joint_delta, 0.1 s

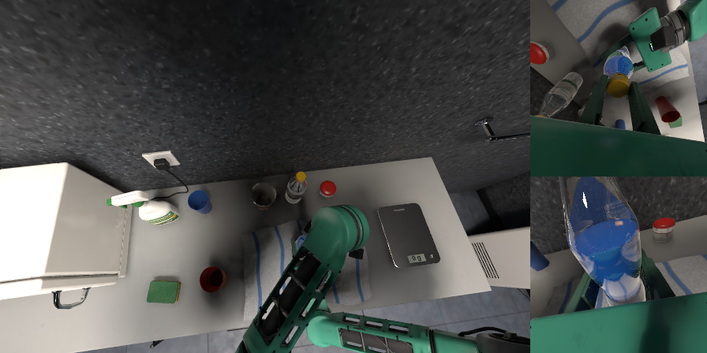R joints -64 -53 36 71 66 89 98, 292 -170 92, 95 -25 -18, -25 -97 1, 55. L joints -57 -10 53 61 131 133 36, 264 -165 212, 0 2 -100, -47 88 2, 33. Torso joints 488. Base. Head -22 68. Camera 253 -21 866, 35 -14 -93, -37 -93 0

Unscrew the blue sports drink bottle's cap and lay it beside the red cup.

R494498500503500508505497 L505510452546509498773493 B500500500
